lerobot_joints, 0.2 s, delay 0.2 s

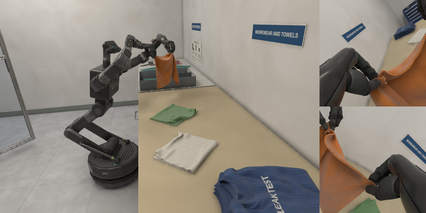R joints 135 21 -70 104 68 -97 72, 483 -4 1192, 42 6 -91, 90 12 42, 0, tips 15 37 125, 20 52 126, 4 51 128, -13 47 122, -28 49 110. L joints 119 48 -66 74 119 -65 -22, 597 193 1192, 30 -43 -85, -49 69 -53, 2, tips 16 -35 125, 18 -53 126, 4 -53 126, -12 -47 122, -28 -49 109. Torso joints 164. Base. Camera 802 -1726 1458, -16 91 -37, 99 15 -6
{"right_j1.pos": 135.2, "right_j2.pos": 21.4, "right_j3.pos": -70.4, "right_j4.pos": 103.9, "right_j5.pos": 68.2, "right_j6.pos": -97.3, "right_j7.pos": 72.0, "right_grip.pos": 0, "right_thumb_x.pos": 14.5, "right_thumb_y.pos": 36.5, "right_thumb_z.pos": 125.4, "right_index_x.pos": 20.0, "right_index_y.pos": 51.9, "right_index_z.pos": 125.9, "right_middle_x.pos": 4.2, "right_middle_y.pos": 50.6, "right_middle_z.pos": 127.5, "right_ring_x.pos": -12.8, "right_ring_y.pos": 46.7, "right_ring_z.pos": 121.8, "right_little_x.pos": -27.8, "right_little_y.pos": 48.7, "right_little_z.pos": 109.6, "left_j1.pos": 119.3, "left_j2.pos": 48.3, "left_j3.pos": -66.4, "left_j4.pos": 74.3, "left_j5.pos": 119.0, "left_j6.pos": -64.5, "left_j7.pos": -21.6, "left_grip.pos": 2, "left_thumb_x.pos": 15.6, "left_thumb_y.pos": -35.5, "left_thumb_z.pos": 124.8, "left_index_x.pos": 17.9, "left_index_y.pos": -52.7, "left_index_z.pos": 126.1, "left_middle_x.pos": 4.1, "left_middle_y.pos": -52.8, "left_middle_z.pos": 126.3, "left_ring_x.pos": -12.3, "left_ring_y.pos": -47.0, "left_ring_z.pos": 121.6, "left_little_x.pos": -27.7, "left_little_y.pos": -48.9, "left_little_z.pos": 109.0, "t1.pos": 164.0, "forward.pos": 0.0, "left.pos": 0.0, "turn_left.pos": 0.0}

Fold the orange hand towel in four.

{"right_j1.pos": 135.2, "right_j2.pos": 21.4, "right_j3.pos": -70.4, "right_j4.pos": 103.9, "right_j5.pos": 68.2, "right_j6.pos": -97.3, "right_j7.pos": 72.0, "right_grip.pos": 0, "right_thumb_x.pos": 16.7, "right_thumb_y.pos": 59.6, "right_thumb_z.pos": 116.7, "right_index_x.pos": 19.6, "right_index_y.pos": 39.6, "right_index_z.pos": 121.0, "right_middle_x.pos": 4.7, "right_middle_y.pos": 41.9, "right_middle_z.pos": 123.1, "right_ring_x.pos": -12.7, "right_ring_y.pos": 47.3, "right_ring_z.pos": 121.5, "right_little_x.pos": -27.8, "right_little_y.pos": 48.7, "right_little_z.pos": 109.6, "left_j1.pos": 119.3, "left_j2.pos": 48.3, "left_j3.pos": -66.3, "left_j4.pos": 74.3, "left_j5.pos": 119.0, "left_j6.pos": -64.5, "left_j7.pos": -21.6, "left_grip.pos": 0, "left_thumb_x.pos": 17.7, "left_thumb_y.pos": -59.0, "left_thumb_z.pos": 115.9, "left_index_x.pos": 19.5, "left_index_y.pos": -36.8, "left_index_z.pos": 120.4, "left_middle_x.pos": 4.6, "left_middle_y.pos": -45.4, "left_middle_z.pos": 122.3, "left_ring_x.pos": -13.0, "left_ring_y.pos": -47.3, "left_ring_z.pos": 122.1, "left_little_x.pos": -27.5, "left_little_y.pos": -49.6, "left_little_z.pos": 109.0, "t1.pos": 164.0, "forward.pos": 0.1, "left.pos": -0.1, "turn_left.pos": 0.0}
